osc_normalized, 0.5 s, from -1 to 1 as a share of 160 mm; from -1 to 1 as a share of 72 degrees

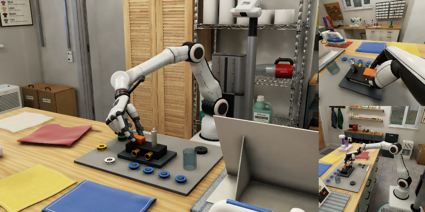R 715 -96 91, 8 62 -78, 100 -5 6, 14, tips 22 41 176, 22 89 178, 10 64 89, -15 61 80, -31 59 72. Base. Camera 1719 571 578, -84 -47 -29, -48 88 -2

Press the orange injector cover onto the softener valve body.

[-0.009, 0.015, -0.075, 0.029, 0.039, 0.003, 0.99, 0.000, 0.000, 0.000, 0.000, 0.000, 0.000, 0.000, 0.000, 0.000, 0.000, 0.000, 0.000, 0.000, 0.000, 0.000, 0.000, 0.000, 0.000]
